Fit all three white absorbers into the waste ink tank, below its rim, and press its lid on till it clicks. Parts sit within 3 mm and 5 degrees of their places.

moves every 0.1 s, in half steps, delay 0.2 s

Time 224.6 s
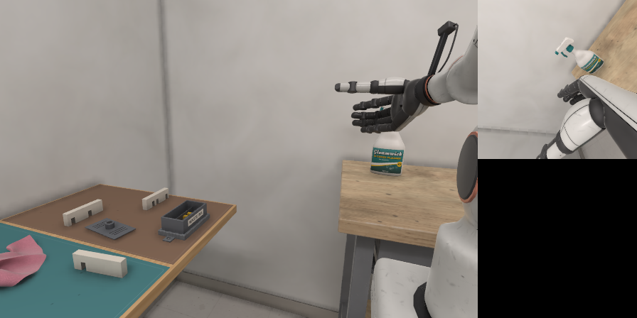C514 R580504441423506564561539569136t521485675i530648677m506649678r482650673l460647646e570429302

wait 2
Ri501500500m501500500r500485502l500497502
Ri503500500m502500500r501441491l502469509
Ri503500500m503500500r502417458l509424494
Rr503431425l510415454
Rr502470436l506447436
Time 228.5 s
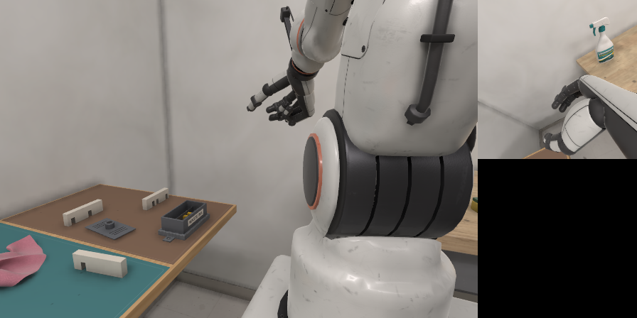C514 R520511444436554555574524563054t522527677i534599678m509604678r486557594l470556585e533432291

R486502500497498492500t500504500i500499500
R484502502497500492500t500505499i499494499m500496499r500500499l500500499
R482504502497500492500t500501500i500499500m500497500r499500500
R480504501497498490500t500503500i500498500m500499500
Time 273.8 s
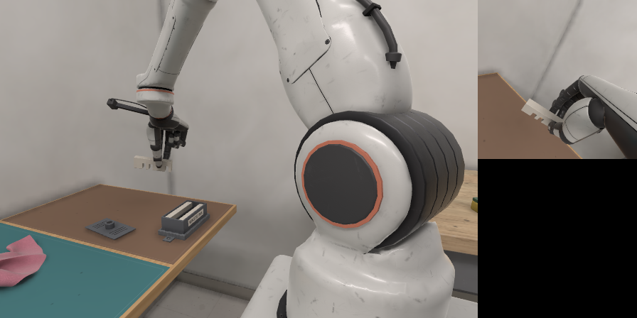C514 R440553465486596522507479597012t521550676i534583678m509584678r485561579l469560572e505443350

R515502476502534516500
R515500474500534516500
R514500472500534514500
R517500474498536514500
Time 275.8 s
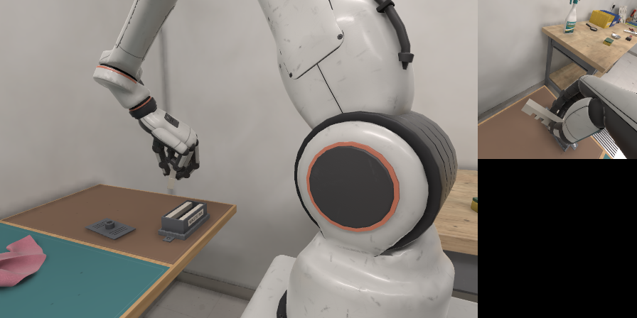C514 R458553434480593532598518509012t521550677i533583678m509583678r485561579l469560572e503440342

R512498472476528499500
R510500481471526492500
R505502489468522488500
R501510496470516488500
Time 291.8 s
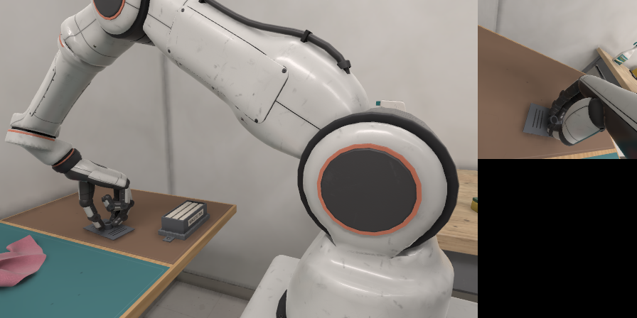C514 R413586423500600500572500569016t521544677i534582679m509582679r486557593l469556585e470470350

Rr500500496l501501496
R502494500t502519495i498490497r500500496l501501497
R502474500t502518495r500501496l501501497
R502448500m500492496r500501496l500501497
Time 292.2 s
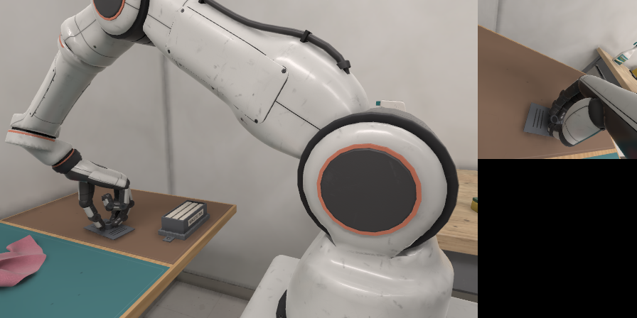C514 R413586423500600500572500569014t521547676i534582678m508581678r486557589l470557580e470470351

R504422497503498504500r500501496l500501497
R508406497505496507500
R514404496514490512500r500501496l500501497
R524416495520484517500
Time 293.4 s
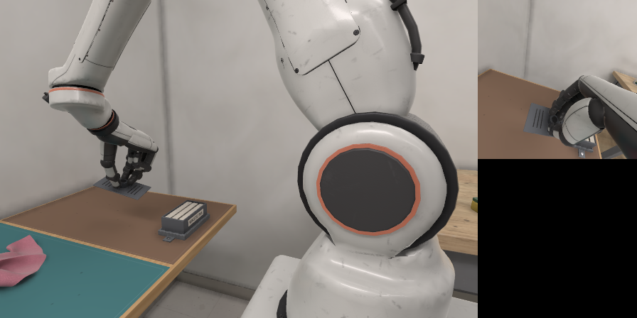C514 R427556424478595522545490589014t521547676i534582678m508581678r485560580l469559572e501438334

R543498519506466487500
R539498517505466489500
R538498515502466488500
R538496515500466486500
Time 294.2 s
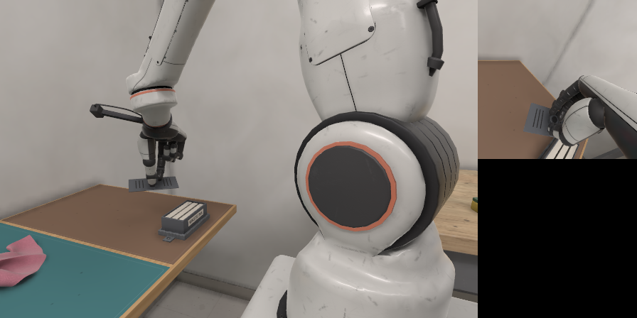C514 R446556431489598514486484598014t521547676i534582678m508581678r486561579l469559572e518433331

R523496503493482493500
R518496502495484495500
R514498502495486495500
R514498500495488495500
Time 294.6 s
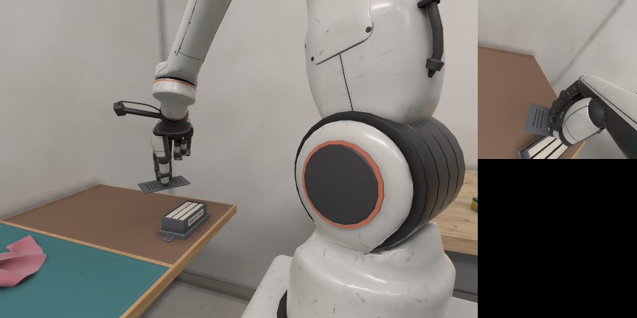C514 R452556432494600508469491595014t521547676i534582678m508581678r486561579l469559572e520432331

R514498500496488497500
R514498500498488498500i498489496m500493497
R514498498497488496500
R514498498496488497500
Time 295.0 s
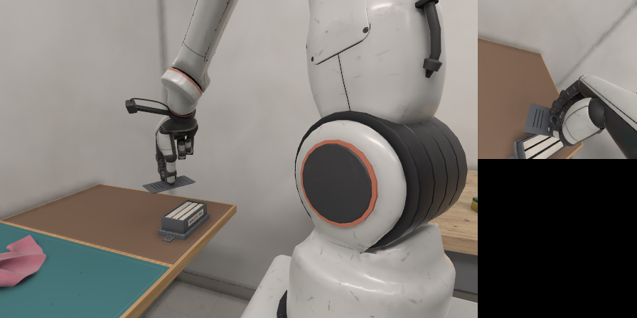C514 R455556432497600504460495591014t521547676i534582678m508581678r486561579l469559572e521432332

R512498496496488499500
R514500496498486498500
R516500496498486498500
R514498496498486500500
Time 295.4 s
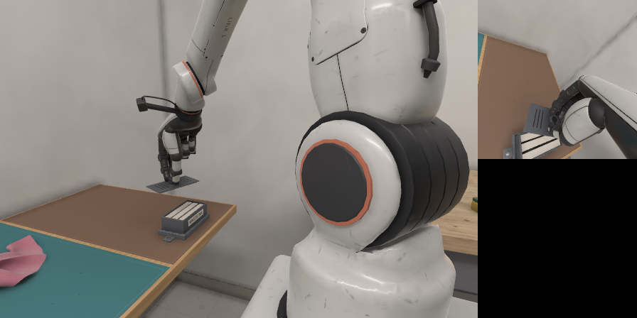C514 R458556432499600502451498587014t521547676i534582678m509581678r486561579l469559572e522432332

R514498498498482500500
R516498496498480498500
R518498496498478500500
R515500494498474500500
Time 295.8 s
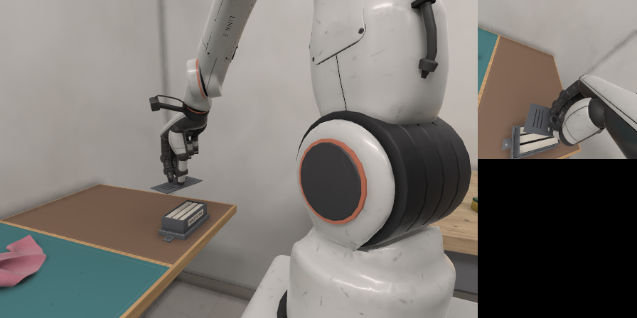C514 R461556431500600500441500581014t521547676i534582678m509581678r486561579l469559572e524432332

R514510496500474500500
R512522496500476500500
R508538497498482502500
R504548499498490502500
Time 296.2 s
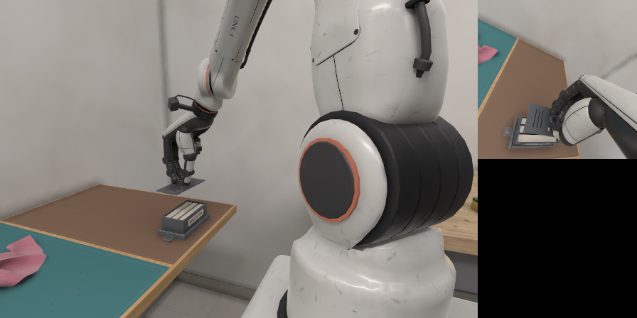C514 R464557430500600500427500569014t521547676i534582678m509581678r486561579l469559572e525432334

R502546498
R502532498
R502520498
R500510498502500500500
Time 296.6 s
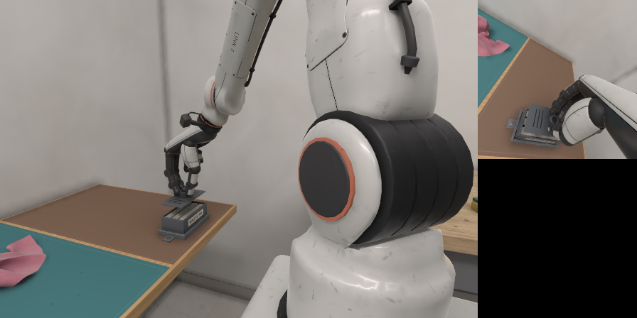C514 R465566430499600498422501562014t521547676i534582678m509581678r486561579l469559572e523435341

hold
hold
hold
hold
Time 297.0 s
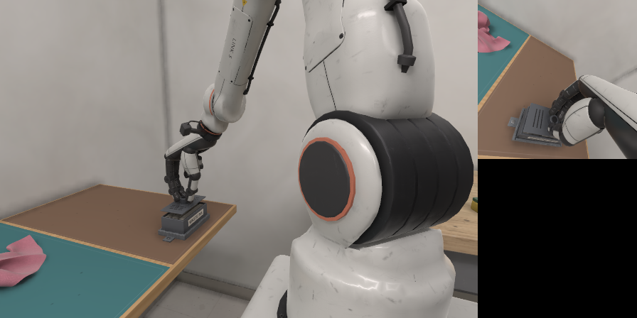C514 R465570430500600499422500562014t521547676i534582678m509581678r486561579l469559572e522435343

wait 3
R500500498
R502504498
R504508497498500502500
R504508499
R502508500500502502500
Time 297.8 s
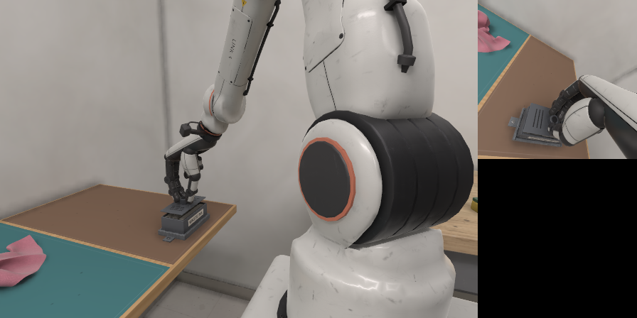C514 R465570430500600499422500562014t521547676i534582678m509581678r486561579l469559572e522435343

R502506500
R502508498
R502508500
R502508498
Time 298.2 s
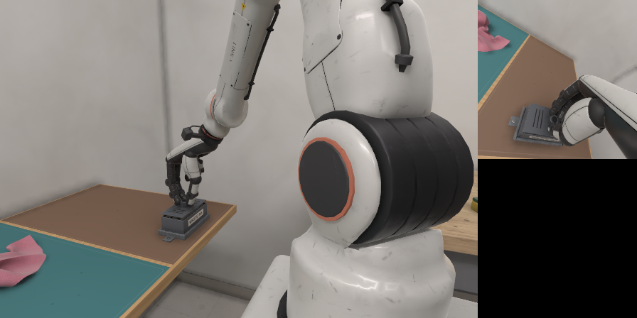C514 R465572430498600499422500563014t521547676i534582678m509581678r486561579l469559572e522436345

R500504498
R500506498
R500508498
R502512498
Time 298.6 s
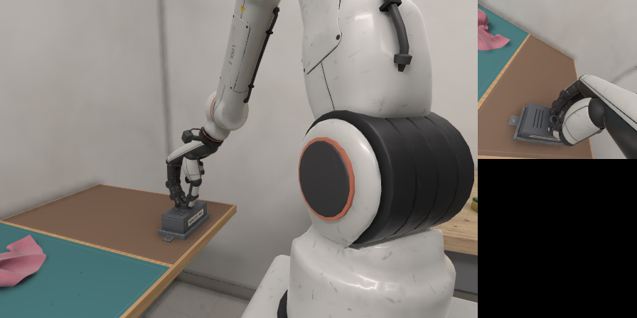C514 R465574430498600499422499563013t521547676i534582678m509581678r486561579l469559572e522436346

R502514498
R502518498
R502520498t503518494m500494498
R500522498t502518495i498491497m500492497
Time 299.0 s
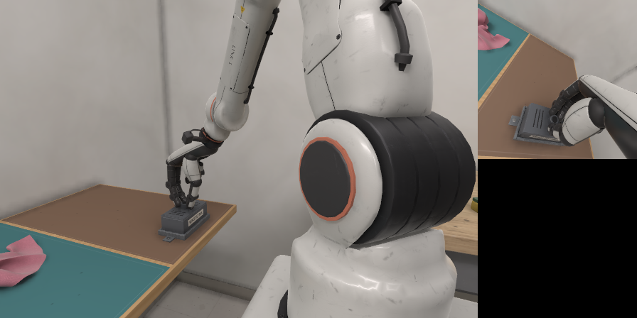C514 R465574430498600499422499563013t521546676i534582678m509581677r486561579l469559572e521437346

R500500500
hold
hold
hold
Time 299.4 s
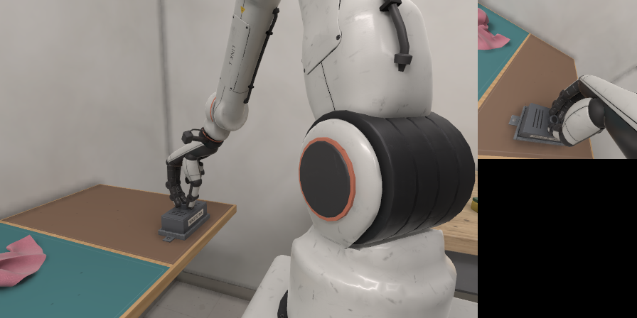C514 R465574430498600499422500563014t521546676i534582678m509581678r486561579l469559572e522437346

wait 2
R502500498t501509497i499495498m499496498
Rt499500500i500499500m500499500
Rt500499500i500501500m500501500
R502498498t500498500i500502500m500502500
R502490498t500498500i500502500m500502500
R500476498t500497500i500502500m500503500
R500458498t500493500i499510500m500511500r500498505l501498505
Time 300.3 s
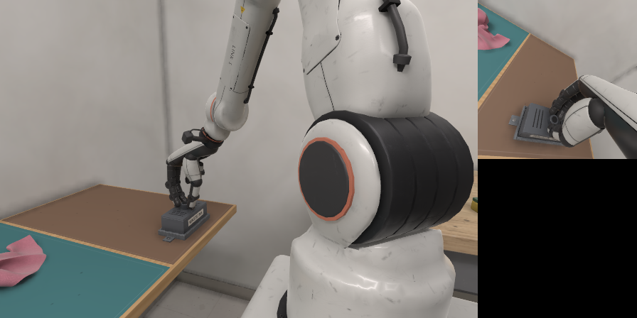C514 R465574430498600499422500563018t521544677i535584678m509583678r486561579l469559572e522437346

R503444496502500502500t500488500i499514500m500516500l500498504
R508432487511500505500t500485500i499517500m500518500r500497509l501497508
R513426478519500510500t500484500i500516500m500516500r500499506l501499504
R515428476522500511500t500491500r500500505
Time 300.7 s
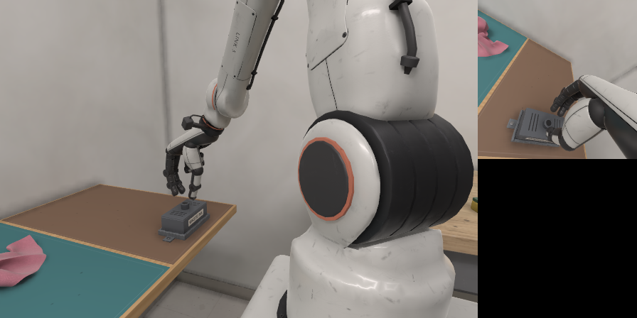C514 R466564430497600501422497563041t521534677i534596678m509596678r486559584l469557576e524434340

R513440478520500512500t500497500r500500503l501500502
R510450483515500510500r500500503
R508458487511500507500l500500502
R505468493506498503500r500499502l500500503
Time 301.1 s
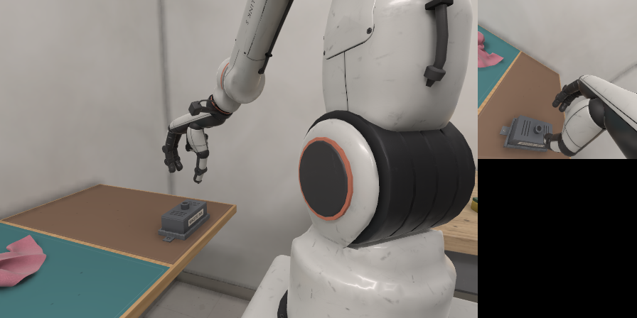C514 R468548425488598518424479561065t521523677i534609678m509609678r486558591l470556581e532429320

R503476496504498501500
R502486498r500499501
R500492500r500500501
R500496500
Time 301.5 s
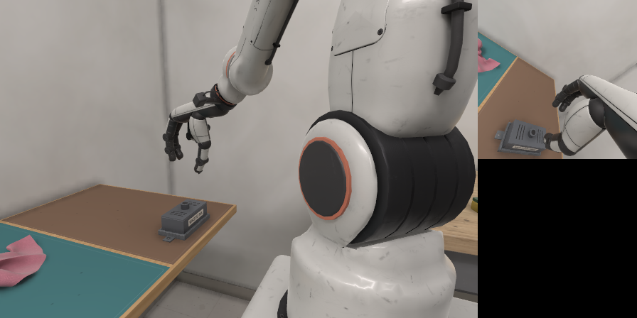C514 R469542424486597522424475560065t521523677i534609678m509609678r486557593l469556584e534429315

hold
hold
R500498500
hold
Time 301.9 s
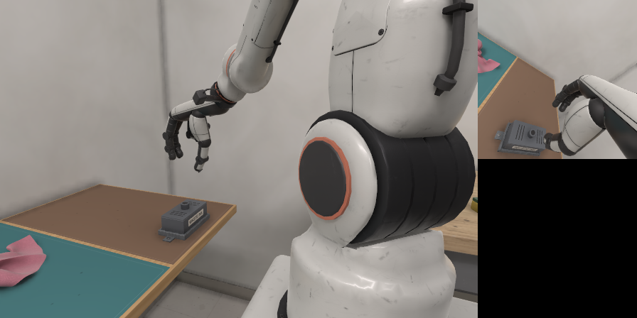C514 R469542424486597522424476560065t521523677i534609678m509609678r486557594l469556584e534429314

hold
hold
hold
hold
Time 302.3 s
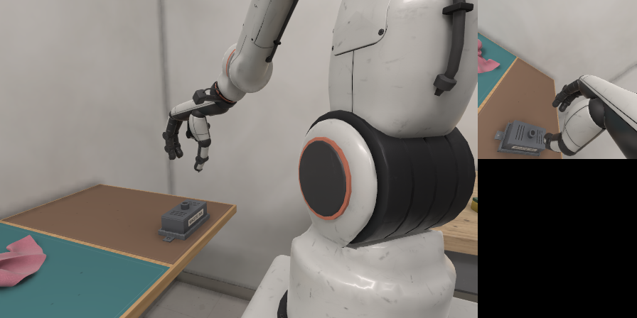C514 R469542424486597522424476560065t521523677i534609678m509609678r486557594l469556584e534429314

hold
hold
hold
hold
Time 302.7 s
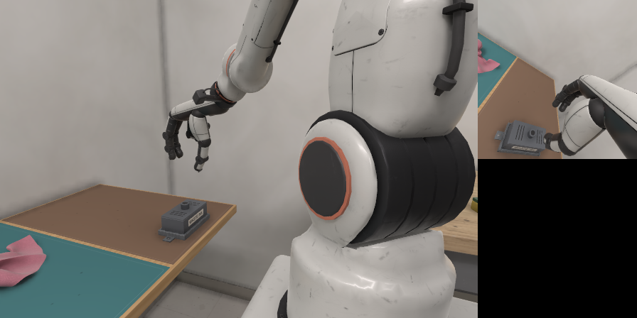C514 R469542424486597522424476560065t521523677i534609678m509609678r486557594l469556584e534429314

done
